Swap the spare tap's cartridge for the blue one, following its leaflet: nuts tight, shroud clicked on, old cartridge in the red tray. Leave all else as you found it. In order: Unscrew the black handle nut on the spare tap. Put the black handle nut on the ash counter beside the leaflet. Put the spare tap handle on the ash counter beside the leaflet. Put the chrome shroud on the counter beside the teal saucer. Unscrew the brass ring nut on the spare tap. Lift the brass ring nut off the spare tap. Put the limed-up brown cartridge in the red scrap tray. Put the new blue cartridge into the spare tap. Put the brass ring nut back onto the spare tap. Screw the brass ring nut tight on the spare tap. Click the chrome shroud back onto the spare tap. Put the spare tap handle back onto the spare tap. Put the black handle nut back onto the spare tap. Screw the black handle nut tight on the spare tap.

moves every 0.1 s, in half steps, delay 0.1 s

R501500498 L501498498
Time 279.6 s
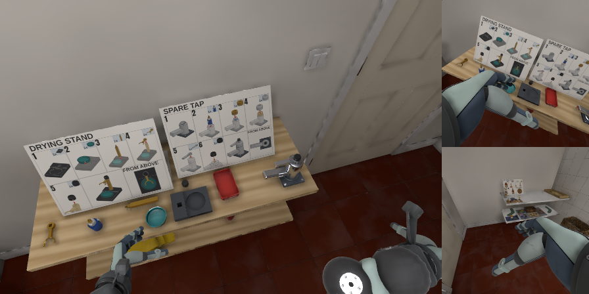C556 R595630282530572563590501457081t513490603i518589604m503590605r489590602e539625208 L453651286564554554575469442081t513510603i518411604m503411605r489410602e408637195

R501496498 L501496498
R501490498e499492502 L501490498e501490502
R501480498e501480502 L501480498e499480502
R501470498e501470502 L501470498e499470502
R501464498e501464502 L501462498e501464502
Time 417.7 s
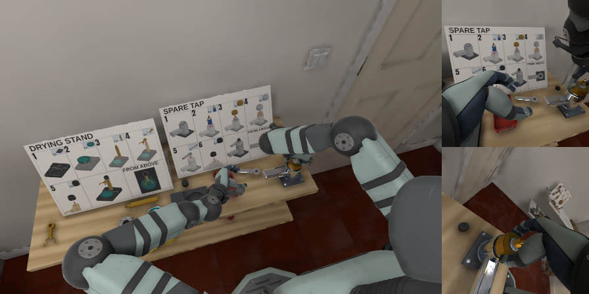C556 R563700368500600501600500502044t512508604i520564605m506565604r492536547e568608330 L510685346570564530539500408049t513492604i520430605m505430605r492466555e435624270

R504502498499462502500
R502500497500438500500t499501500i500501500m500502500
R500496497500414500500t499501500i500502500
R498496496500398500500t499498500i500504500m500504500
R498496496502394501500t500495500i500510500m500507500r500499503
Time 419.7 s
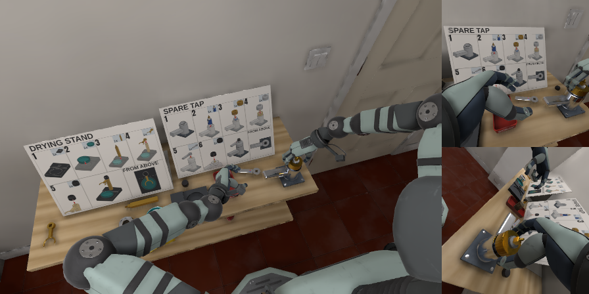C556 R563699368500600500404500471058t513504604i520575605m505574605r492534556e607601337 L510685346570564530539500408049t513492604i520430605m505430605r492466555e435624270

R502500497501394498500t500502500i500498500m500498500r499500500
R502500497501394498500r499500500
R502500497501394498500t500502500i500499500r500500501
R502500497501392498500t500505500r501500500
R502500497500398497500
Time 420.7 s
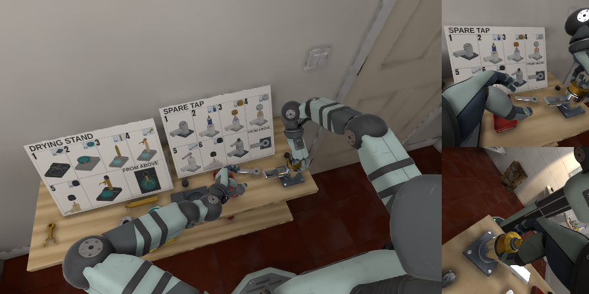C556 R563699368500600500534500406046t515512604i520570605m505571605r492534555e583619340 L510685346570564530539500408049t513492604i520430605m505430605r492466555e435624270

R502500494500562500500r500500497
R501498496499588502500t500522495i499490499m500489498
R501498496499604502500t500522495r500500498
R500498497500610503500r500500498
R498498499499608502500m500488498r500500498
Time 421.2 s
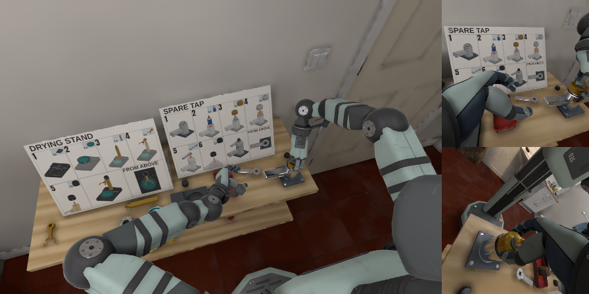C556 R563700368500600500463500407043t514514604i521568605m505571605r492534552e597611341 L510685346570564530539500408049t513492604i520430605m505430605r492466555e435624270

R497498500499608502500e561450484
R497498500499608502500i498489499r500500498
R497496500499608502500
R498496503499610502500
R498496503502610501500r500501498
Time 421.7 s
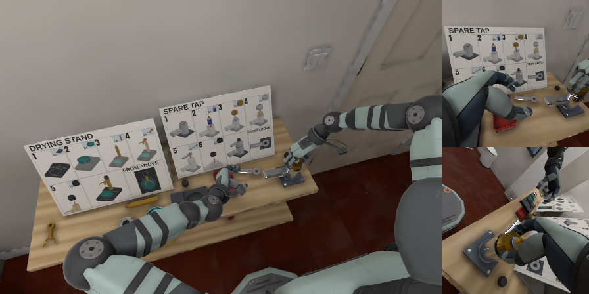C556 R563700367500600499401500484043t515514604i521568605m506571605r492534549e611597335 L510685346570564530539500408049t513492604i520430605m505430605r492466555e435624270

R499496504502608501500
R499496504500610500500
R501498506500606500500
R502498504502596501500r499501500e451480488
R505496504502590501500
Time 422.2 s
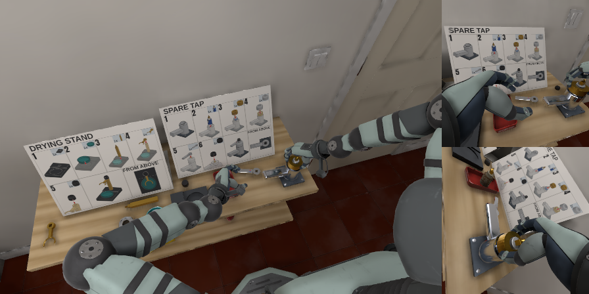C556 R562700367501600499434501575043t515513604i521568606m506570605r492535547e605589329 L510685346570564530539500408049t513492604i520430605m505430605r492466555e435624270

R505498504500588500500
R506498502500588500500
R504498501500590500500
R507500501498598499500
R508500499498606499500
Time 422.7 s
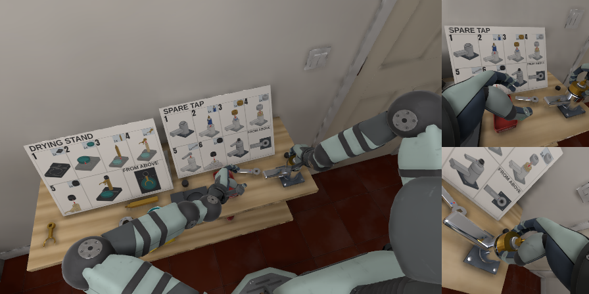C556 R562700367500600499512501599043t515513604i521568606m506570605r491536547e580589324 L509685346570564530539500408049t513492604i520430605m505430605r492466555e435624270

R508500499498610499500
R510500497498610499500
R511500496498610499500
R511500496497604500500
R509500495497588500500
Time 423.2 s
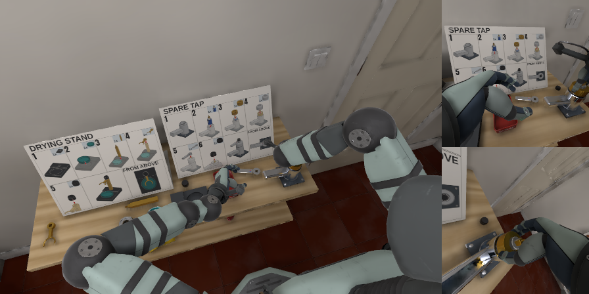C556 R562700368500600500591500541043t516513604i520567606m506569605r491536547e567602326 L510685346570564530539500408049t513492604i520430605m505430605r492466555e435624270

R509500495498564499500
R508500493500534500500
hold
hold
R506500492497496500500t499515498i499495499m500494499
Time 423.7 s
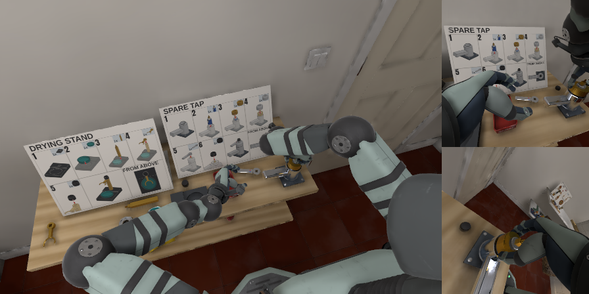C556 R562700368500600501600500502043t516512604i520567606m506569605r491536547e565607327 L510685346570564530539500408049t513492604i520430605m505430605r492466555e435624270

R506500492497488500500t500504500i500499500m500499500
R506500492497468500500t499500500i500501500m500501500
R503502492499444502500t499500500
R502502494500418500500t498500500i500501500m500502500
R502500497500400500500i500501500
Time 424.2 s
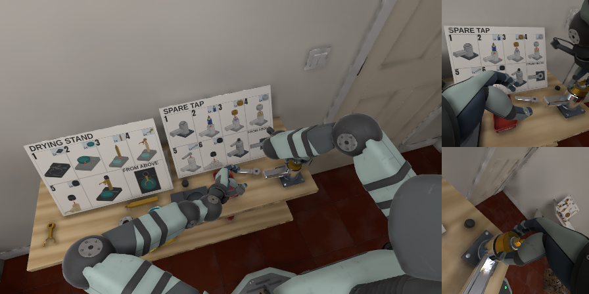C556 R562700367500600501594500533047t517509605i521568605m506570605r491536547e568600325 L510685346570564530539500408049t513492604i520430605m505430605r492466555e435624270

R500500497500392500500t498498500i500504500m500504500
R500500497500390500500t497493499i500508500m500507500r500499503e547458498
R502500497500392500500t497494500i499506500m500505500r500499504
R503498500502394501500t498497500i499502500m500502500r500499505
R503498500502402501500t498500500m500499500r500499505e585478515
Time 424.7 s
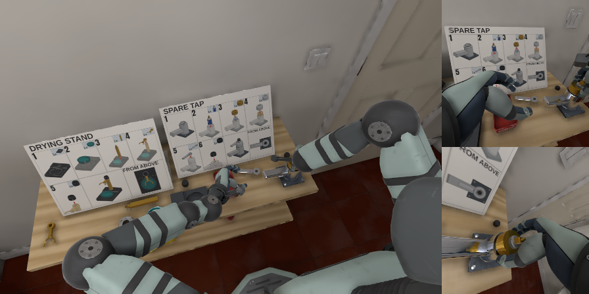C556 R563700367501600499521500598060t514503604i520576606m506576605r491535550e582589325 L510685346570564530539500408049t513492604i520430605m505430605r492466555e435624270

R503498500502412501500
R503498500502416501500
R503496500502414501500r500500501
R504498501502412501500
R503498502502404501500
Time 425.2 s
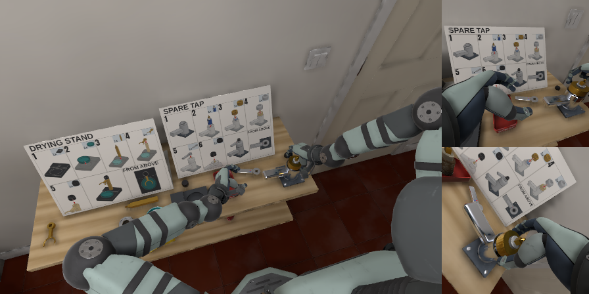C556 R563700367501600500441501581059t513504604i520575606m506575605r491534555e607589330 L510685346570564530539500408049t513492604i520430605m505430605r492466555e435624270

R502498501500396500500
R502498501501392498500
R503500500503392500500
R501500498500394500500
R501500498501394498500t500502500m500498500
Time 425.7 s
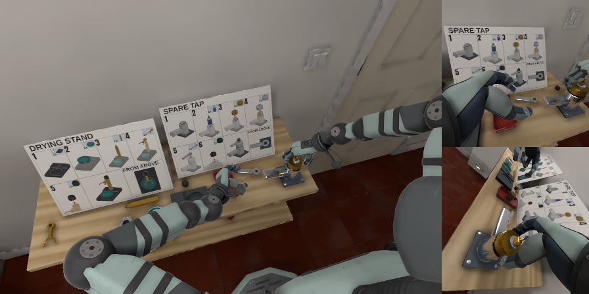C556 R563700368500600500400500495059t513504604i520575606m506575605r491534555e610599335 L510685346570564530539500408049t513492604i520430605m505430605r492466555e435624270

R502500497501394498500m500499500
R502500497501392498500t500510500i500497500m500496500r500500499
R502500497501394498500t500501500i500498500m500499500r501500501
R504500495501394498500t500505500m500497500r501500500
R504500495501394498500t500510499i500496500m500494499r500500499
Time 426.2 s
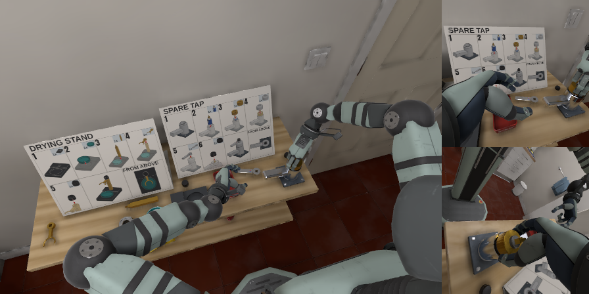C556 R563700368500600501453500412051t513509605i520573606m505573605r492534555e596612341 L510685346570564530539500408049t513492604i520430605m505430605r492466555e435624270

R502500497501398498500t501519497i500491499m500489498r500500497
R502500497500414497500t501519497i500490499m500489498
R504500495500432497500t500521496i499490499m500486498r500500498
R504500495500458500500r500500498
Rt500522495r500500498
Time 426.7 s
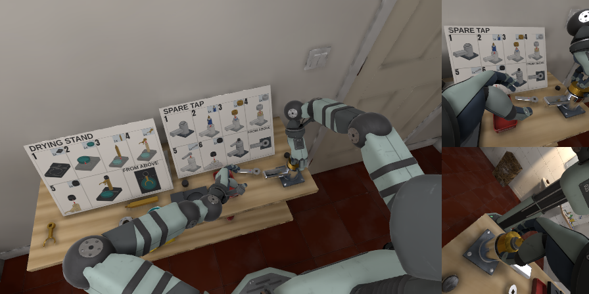C556 R563700368500600500531500405043t514512604i520568605m505569605r492534552e582619340 L510685346570564530539500408049t513492604i520430605m505430605r492466555e435624270

R504500495500522500500r500500498
R504500495500556500500i500492499r500500498
R502500497500584500500
R502500497499602502500r500501498
R500498497499608502500
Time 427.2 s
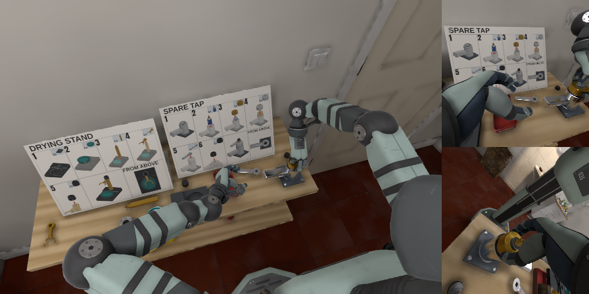C556 R563700368500600500487500401043t513513604i520568605m506570605r492534549e593615341 L510685346570564530539500408049t513492604i520430605m505430605r492466555e435624270

R500498497499608502500
R498498499499608502500
R497498500499608502500m499486497r500501499e559450480
R499498502500606503500
R499498502500608503500
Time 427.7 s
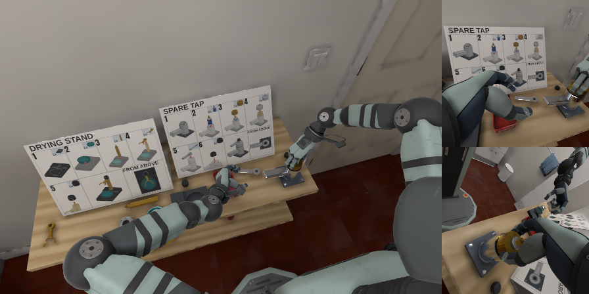C556 R563700367500600499408500460043t514513604i521568605m506570606r492535547e609601336 L510685345570564530539500408049t513492604i520430605m505430605r492466555e435624270

R499498504499610502500
R499498504499608502500
R500496503500608500500
R500498503500606500500
R502498504502598501500e450478489
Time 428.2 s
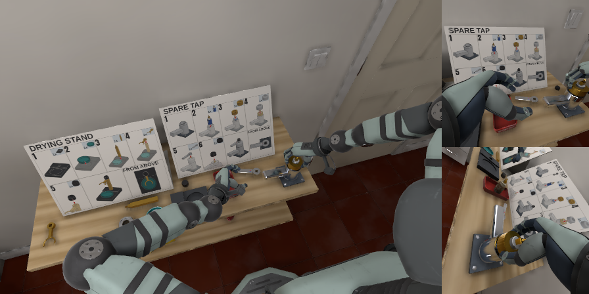C556 R562700367501600499419501558043t514513604i521568605m506570606r492536547e609590330 L510685346570564530539500408049t513492604i520430605m505430605r492466555e435624270

R503498502502590501500
R503498502500586500500
R503498502500584500500
R504500501500586500500
R506500499499594502500
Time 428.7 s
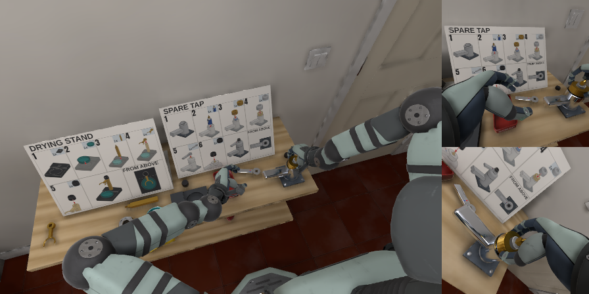C556 R562700367500600499490501599043t514513604i521568605m505570605r492536547e586588326 L510685346570564530539500408049t513492604i520430605m505430605r492466555e435624270

R506500499498604499500
R507500501498608499500
R508500499500610500500
R510500497500610500500t498521495i498491499m500487497
R510500497498608499500
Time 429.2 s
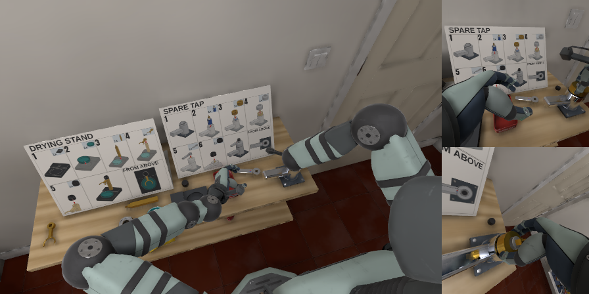C556 R562700368500600500577500563043t515513604i521568605m506569605r492536547e569598325 L509685346570564530539500408049t513492604i520430605m505430605r492466555e435623270

R509500495497594500500
R508500493499572502500
R508500493500540500500
R506500492498514499500
hold
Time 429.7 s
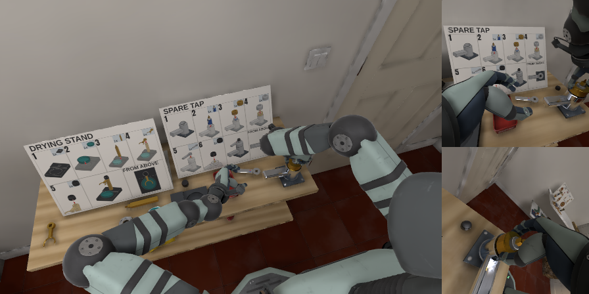C556 R562700368500600501600500503044t514511604i520567605m506568605r492536547e565607328 L510685346570564530539500408049t513492604i520430605m505430605r492466555e435624270

hold
R505500494499494502500t498518497i499495500m500491498
R505500494499488502500t499507500i500498500m500497500
R505500494500468500500t500499500i500501500m500501500
R505500494500442500500
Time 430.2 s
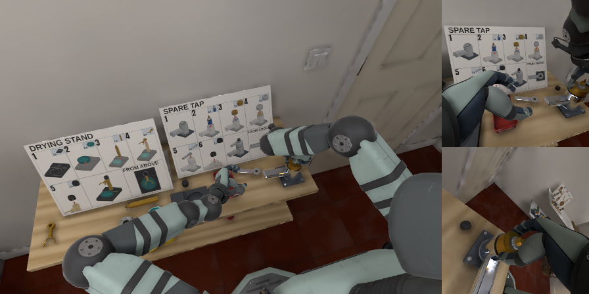C556 R562700368500600500600500508045t516510605i520567605m506568605r492536547e566605327 L510685346570564530539500408049t513492604i520430605m505430605r492466555e435624270

R504500495500416500500t499500500i500501500m500501500
R501500498500400500500t499500500i500501500m500501500
R500500500500392500500t499499500i500502500m500503500e536454490
R501500498502392501500t498494500i500506500m500506500r500499502
R501498498502392501500t498495500i500506500m500506500r500499504
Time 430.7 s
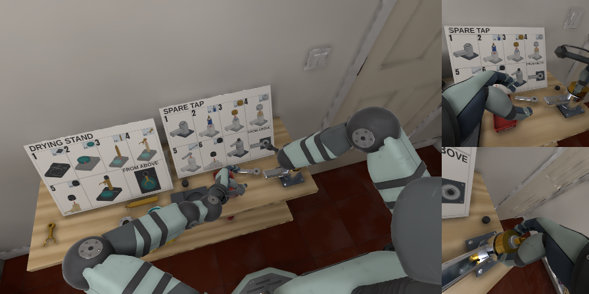C556 R563700367501600500558500581050t515508604i520571605m506571605r492536547e574593324 L510685345570564530539500408049t513492604i520430605m505430605r492466555e435624270

R501496498502394501500i500503500m499503500r500498505
R501498498502402501500m499500500r500499505
R503498500502412501500t499500500r500499504e589490519
R504498501502414501500r500500503
R504496501503416500500
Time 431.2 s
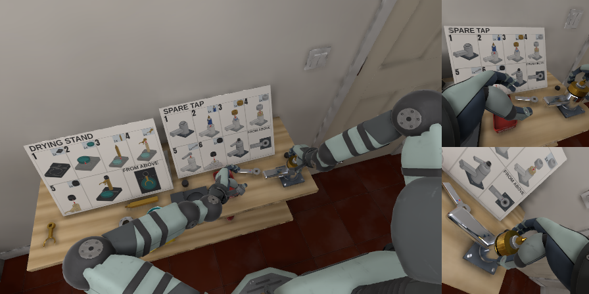C556 R562700367501600499470501595059t513504604i520575605m505575605r492534554e597588328 L510685346570564530539500408049t513492604i520430605m505430605r492466555e435624270

R504498501503414500500
R502498501500404500500
R502500501500396500500
R504500501502394501500
R503500500503392500500
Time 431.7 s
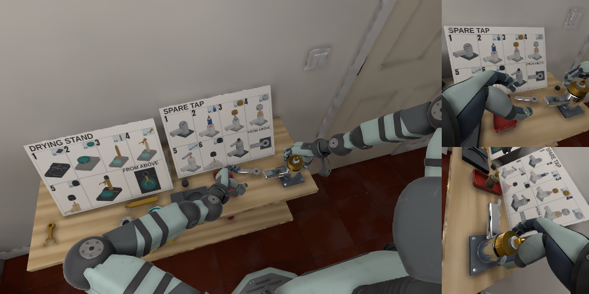C556 R563700367500600500407500536058t513504605i520575605m505575605r492534555e612594333 L510685346570564530539500408049t513492604i520430605m505430605r492466555e435624270

R503500500501392498500
R501500498501392498500t500502500i500498500m500498500
R502500497501392498500t500503500
R502500497501394498500t500511500i499495500m500495500r500500499
R502500497501394498500t500502500i500499500m500499500r500500501
